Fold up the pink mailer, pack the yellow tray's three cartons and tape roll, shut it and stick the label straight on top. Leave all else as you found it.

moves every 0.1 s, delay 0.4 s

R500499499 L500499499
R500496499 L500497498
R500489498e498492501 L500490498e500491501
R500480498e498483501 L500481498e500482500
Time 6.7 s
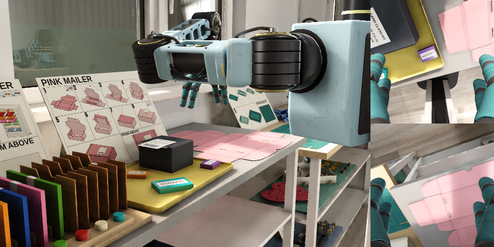C511 R604538588500600500421500439112t519434631i519566631m481566631r481434631e667515559 L514538535500600500579500561111t519566631i519434631m481434631r481566631e483505469

R500472498e498475501 L500472499e501474501
R500470498e498473501 L500470498e501472501
R500472499e499473501 L500472499e500472501
R500480499e500476500 L500479499e500478500
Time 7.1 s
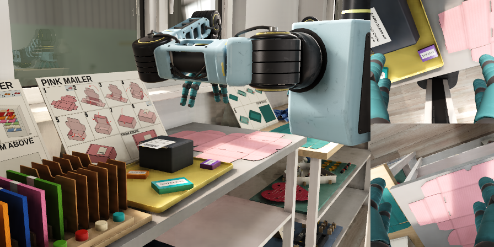C511 R604536589500600500421500439112t519434631i519566631m481566631r481434631e667514559 L514536535500600500579500561111t519566631i519434631m481434631r481566631e483505469

R500489499
hold
hold
hold
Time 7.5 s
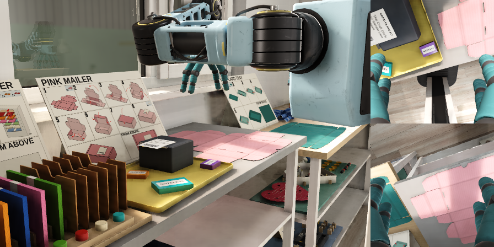C511 R604527588500600500421500439112t519434631i519566631m481566631r481434631e666505559 L514526535500600500579500561111t519566631i519434631m481434631r481566631e483495469

hold
B500499500
B501494503
B502487507
B504477511
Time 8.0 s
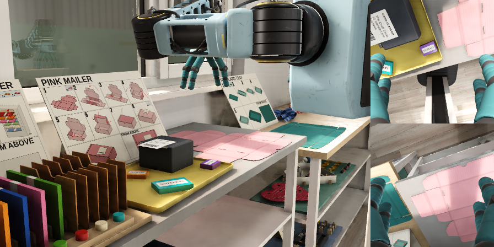C511 R604525589500600500421500439112t519434631i519566631m481566631r481434631e667502559 L514525535500600500579500561111t519566631i519434631m481434631r481566631e483492469

B505469515
B507461519
B508454522
B509448525
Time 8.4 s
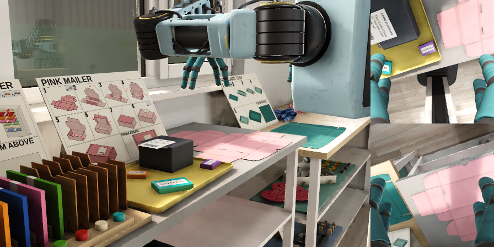C511 R604525591500600500421500438112t519434631i519566631m481566631r481434631e668502561 L515525536500600500579500562111t519566631i519434631m481434631r481566631e485492470

B510443527
B511439529
B511436531
B511435532
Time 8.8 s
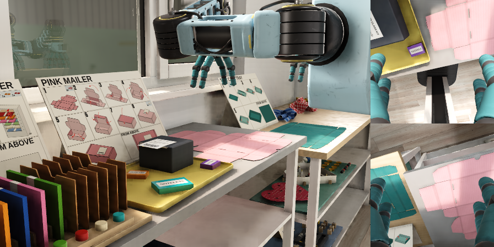C511 R608525604500600500425500434112t519434631i519566631m481566631r481434631e672502576 L522525545500600500575500566111t519566631i519434631m481434631r481566631e495492475

B512435531
B512437530
R499499498 L499500498 B511439529
B510443528
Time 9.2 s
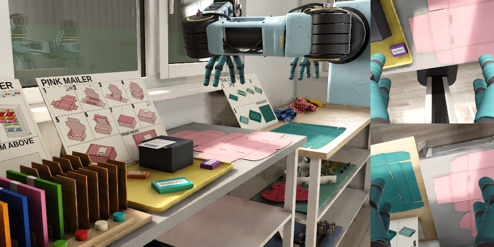C511 R612525624500600500431500428112t519434631i519566631m481566631r481434631e678502601 L531525558500600500569500572111t519566631i519434631m481434631r481566631e510492486

B509447526
B508453523
B507460519
B505468515
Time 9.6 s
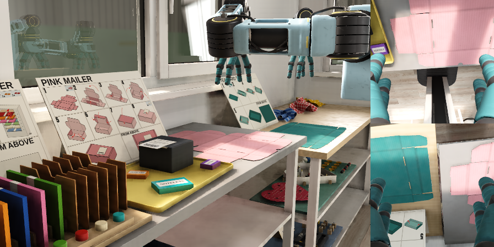C511 R614525645500600500438500422112t519434631i519566631m481566631r481434631e682502628 L540525572500600500563500578111t519566631i519434631m481434631r481566631e525492498

B504476512
B502485508
hold
hold
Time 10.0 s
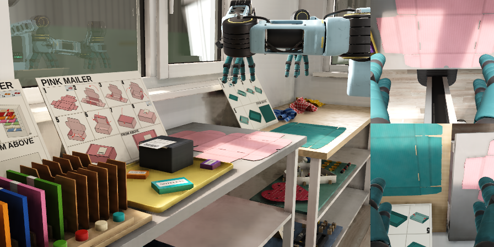C511 R615525660500600499443500418112t519434631i519566631m481566631r481434631e684502648 L545525582500600500558500582111t519566631i519434631m481434631r481566631e535492508

hold
R485505498500519501500t500512500i500488500m500488500r500512500e490498502 B500500500
R471512499499537502500e480493504
R459516498499552503500t500511500i500489500m500489500r500511500e473497504
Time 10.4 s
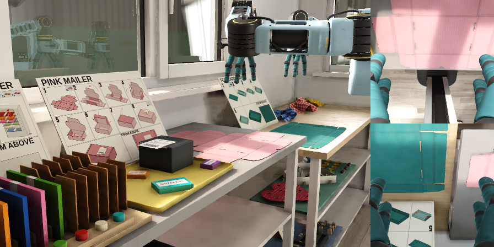C511 R615525663500600500444500417112t519434631i519566631m481566631r481434631e684502655 L546525585500600500556500583111t519566631i519434631m481434631r481566631e539492511

R455516496500556504500t500510499i500490499m500490499r500510499e467501503
R454515495501557504500t500511500i500490500m500490500r500510500
R455515494500556504500t500511500i500489500m500489500r500511500
R457516494499555504500t500501500i500495500m500495500r500505500
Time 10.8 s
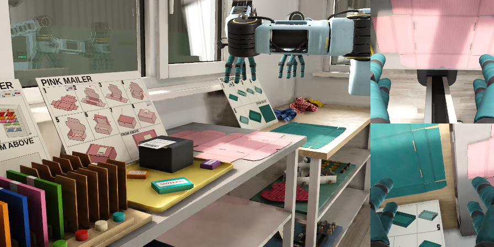C511 R609528663499600499425499434095t519445631i519556632m481556632r481444632e681501656 L547525584500600500556500583111t519566631i519434631m481434631r481566631e539492512

R458517493498554504500t500508500i500487500m500487500r500513500
R458518491497554503500t500504500i500497500m500497500r500503500
R457519490495554503500i500496500m500496500r500504500
R456521489493555503500t500512498i500482497m500482497r500518497
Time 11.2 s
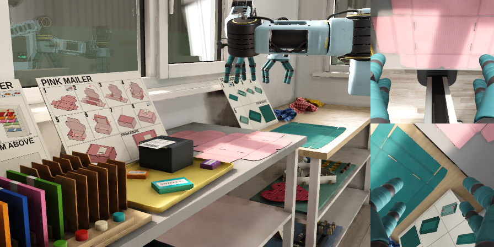C511 R593533662496600501400496494071t519457631i519544631m481544631r481456631e669502656 L546525584500600500556500583111t519566631i519434631m481434631r481566631e539492511

R455522489491557504500t500502500i500497500m500497500r500503500e466511488
R455524490489558505500t500498500i500503500m500503500r500497500e467511487
R455525492488558505500e470512485
R457525495487557505500e472513484
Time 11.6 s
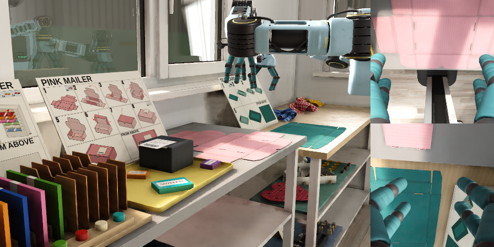C511 R578540660493600499417495555060t519462631i519538631m481538631r481462631e657506654 L546525584500600500556500583111t519566631i519434631m481434631r481566631e539492512

R458525497486556506500
R461525500486556506500
R463525502486556506500
R466525505486556506500
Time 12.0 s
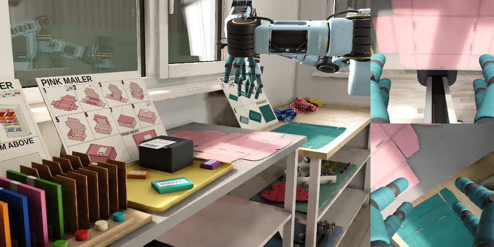C511 R563548657487599492470503595058t519463631i519537631m481537631r481463631e645510650 L546525584500600500556500583111t519566631i519434631m481434631r481566631e539492512

R469524506487552506500
R480517504491537504500
R490509502
hold
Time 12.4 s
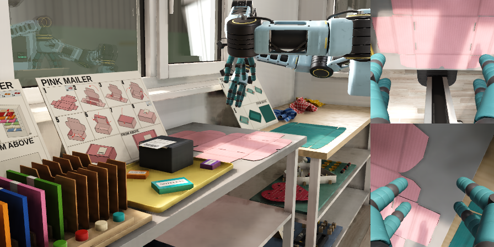C511 R549557657475596488534520592060t519462631i519538631m481538631r481462631e637515644 L546525584500600500556500583111t519566631i519434631m481434631r481566631e539492512

hold
hold
hold
hold
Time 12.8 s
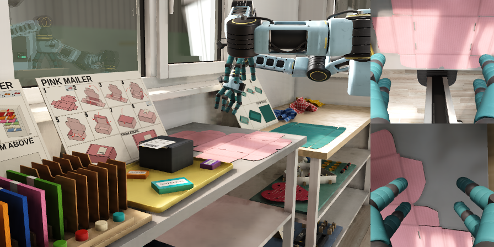C511 R542562659467594490566530569060t519462631i519538631m481538631r481462631e633518641 L546525584500600500556500583111t519566631i519434631m481434631r481566631e539492512

R501499498
R501498498
hold
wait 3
L502500499501500499500
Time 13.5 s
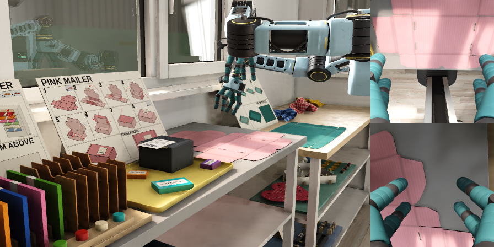C511 R542562659466594491566530569060t519462631i519538631m481538631r481462631e633518641 L546525584500600500556500583111t519566631i519434631m481434631r481566631e539492512

L505502498503500496500
L509505496506499491500e496507486
L515506494509498485500e494509477
L523506491513496479500e493512468
L533503491517494471500e494519461
L544497493520492464500e496521457
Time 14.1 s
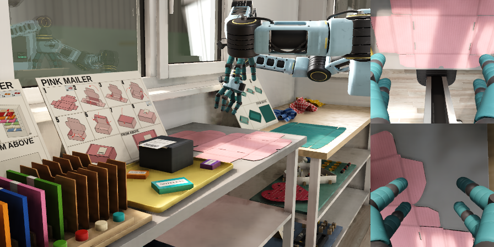C511 R542562659466594491566530569060t519462631i519538631m481538631r481462631e633518641 L547525584501600501556499583111t519566631i519434631m481434631r481566631e539493511

L554488499521490457500e499520458
R502500499 L560477509520487451500e501517464
L561465521518484446500e502514476
L554456533515479442500e502512488
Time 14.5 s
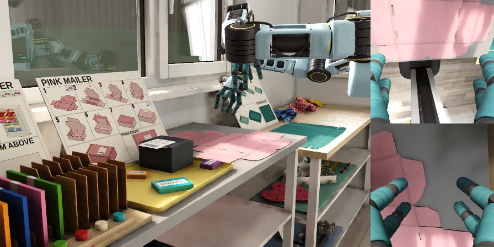C511 R542562659466594491566530569060t519462631i519538631m481538631r481462631e633518641 L554527583523596515550476583111t519566631i519434631m481434631r481566631e536497501

L541453545510474439500e501509496
L522457555504468438500e501508506
L501470562496462438500e501508513
L482492566487457441500e501507518
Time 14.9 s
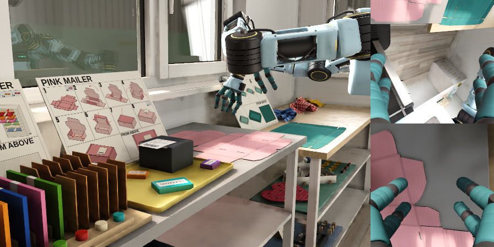C511 R542562659467594491566530569060t519462631i519538631m481538631r481462631e633517641 L575520585563566541515438577111t519566631i519434631m481434631r481566631e536502489

L468519565477453444500e502507523
L460546560468451450500e503506528
L460567548461451455500e504503532
L464581532456452462500
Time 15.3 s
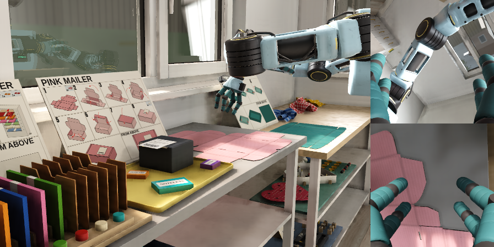C511 R542562659466594491566530569060t519462631i519538631m481538631r481462631e633518641 L585504603572512568446448566111t519566631i519434631m481434631r481566631e536504490

L469582513455453467500
L472576494454454473500e506492533
L475567476454457478500e506492528
L478558459453462483500e505494521
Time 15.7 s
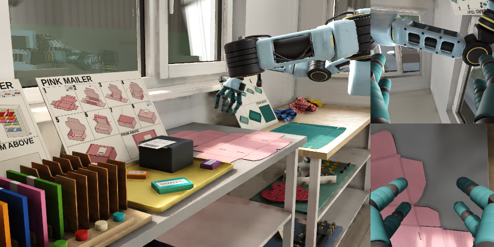C511 R542562659466594491566530569060t519462631i519538631m481538631r481462631e633518641 L572515625530507595405513529111t519566631i519434631m481434631r481566631e537506499

L480549446453469486500e504496515
L482541437453477488500e503500509
L486532433455484487500e501503501
L491524434459491486500e500505497
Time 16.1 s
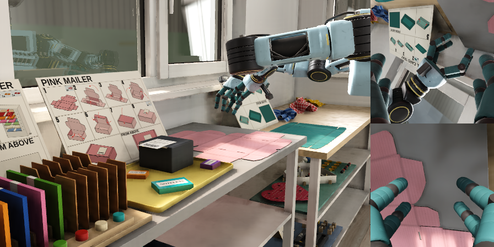C511 R542562659466594491566530569060t519462631i519538631m481538631r481462631e633518641 L561542627490552585418544463111t519566631i519434631m481434631r481566631e539504509

L496517439465496485500e500507496
L499510449471500486500e500507495
L501505461478502488500e500506496
L502502474486502492500e501505500
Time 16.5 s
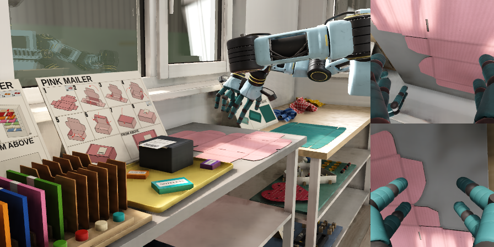C511 R542562659466594491566530569060t519462631i519538631m481538631r481462631e633518641 L554559606481589541442524422111t519566631i519434631m481434631r481566631e540504511

L502500486492501495500e501504501
Le501502502
hold
hold
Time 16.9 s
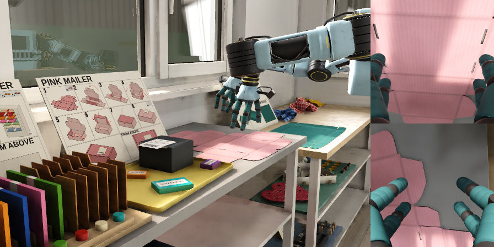C511 R542562659466594491566530569060t519462631i519538631m481538631r481462631e633518641 L553563587496600507446504416111t519566631i519434631m481434631r481566631e539506509

hold
hold
hold
hold
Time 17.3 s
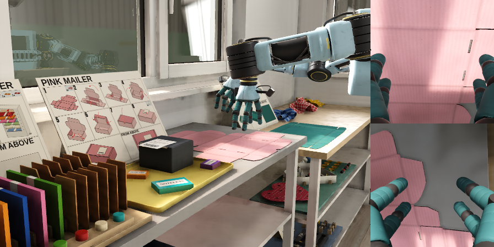C511 R542562659466594491566530569060t519462631i519538631m481538631r481462631e633518641 L553564584500600500445500416111t519566631i519434631m481434631r481566631e539507509

hold
L501512501
L501526502
L501536504500501501500
L500536504
L500530503501501501500
L500525501
L501519500
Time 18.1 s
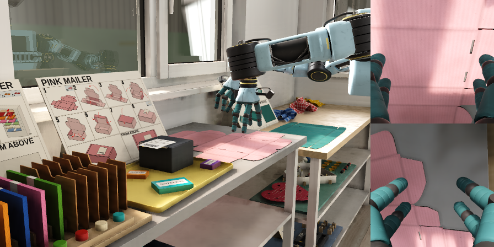C511 R542562659466594491566530569060t519462631i519538631m481538631r481462631e633518641 L553567584500600500445500416111t519566631i519434631m481434631r481566631e540508509

L501515499
L501509499
hold
hold
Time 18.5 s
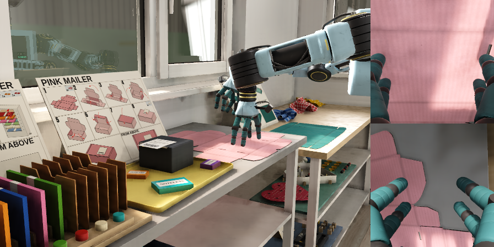C511 R542562659466594491566530569060t519462631i519538631m481538631r481462631e633518641 L553578586500600500444500417111t519566631i519434631m481434631r481566631e542513511

L500503499
hold
R500500499
R500503500500501500500 L500505499
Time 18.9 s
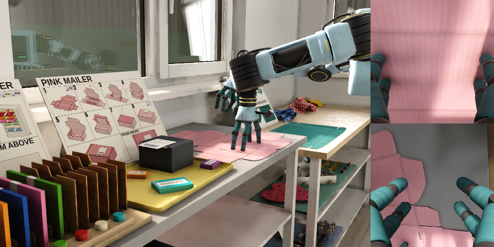C511 R542562659466594491566530569060t519462631i519538631m481538631r481462631e633518641 L553582586500600500444500417111t519566631i519434631m481434631r481566631e542515511

R501506500 L502506499
R501509501 L508506502
R501510501 L515506505
R501510502 L523506508t500498501r500498501e506503514
R501509502500501501500 L528506510e507502516
R502509503 L531506511t500496502r500496502
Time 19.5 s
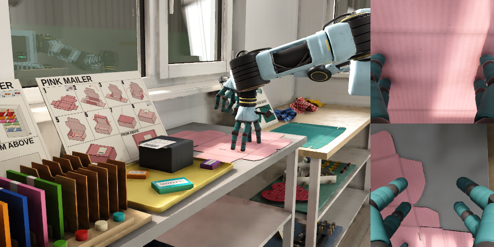C511 R542563659466594491566530568060t519462631i519538631m481538631r481462631e633518640 L553582586499600500444500417111t519567631i519434631m481434631r481567631e542515511

R502510503 L531506511t500495502r500495502
R502510502 L531506511t501495502
R501510502 L529506510t501494502i500501501r500495502
R501510502 L521506506r500494502
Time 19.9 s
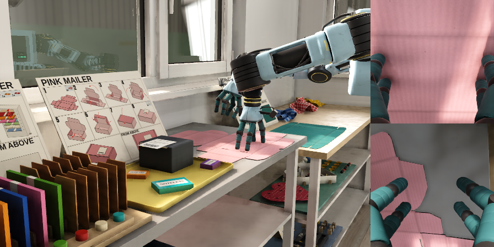C511 R542566659466594491566531568060t519462631i519538631m481538631r481462631e633519640 L559582588499600501444500417111t518569630i519434631m481434631r481569630e544515514

R501509502500501500500 L511506502t501494502
R501506501 Lr500494502
Lt500494502
Li500503501m500501501r500494502
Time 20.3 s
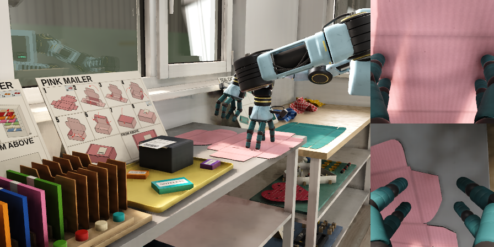C511 R542570660466593491567531568060t519462631i519538631m481538631r481462631e633520639 L568582592499600501444500417111t518568630i519433631m481434631r481568630e546516520

L502506499
Lm500502501
Lt501494503i500504501
Lr500494503
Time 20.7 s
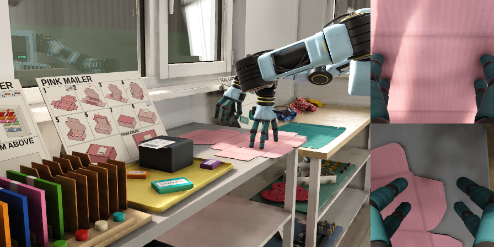C511 R542573661466594491567531567060t519462631i519538631m481538631r481462631e633521639 L570582593499600501444500417111t519567631i519432631m481433631r481567631e547516521

Lm500503501
R500500500 Li500504502
hold
R500500500 Lt500493502i500505502r500493502
Lm500503501
Lt500493502r500493502
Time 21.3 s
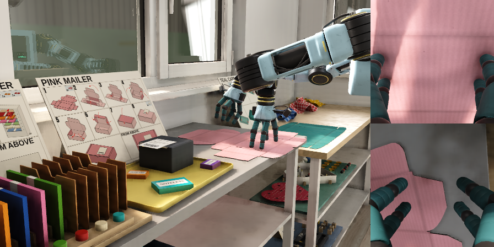C511 R542573661466594491567531567060t519462631i519538631m481538631r481462631e633521639 L570582593499600500444500417111t519567631i519433630m481433631r481567631e547516521

hold
L503505498503500504500
L504504497508501512500i500506502m500504501
L506503496513501519500
L507502495515501523500m500503501
L508503494517501525500t500493503i500507503m500499500r500502500
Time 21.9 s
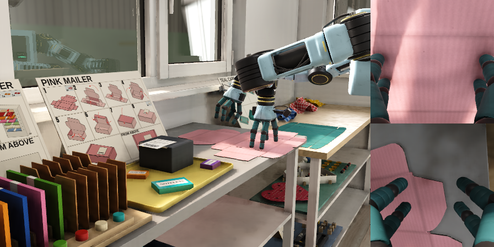C511 R542573661466594491567531567060t519462631i519538631m481538631r481462631e633521639 L570582593499600500444500417111t519566631i519433631m481433631r481566631e547516521

L509504494518501527500m500498500r500505499
L509505493519501529500r500505498
L509506493520501530500t502492502i500508503e510507514
L509507493519502530500
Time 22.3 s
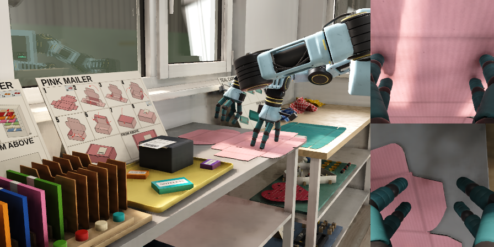C511 R542573661466593491567531567060t519462631i519538631m481538631r481462631e633521639 L571581593481597512444500417111t518567631i519433630m481436632r481561633e546515519

L509508494518502529500
L508508495514502523500
L506508496508502514500i500509504
Lt504492503
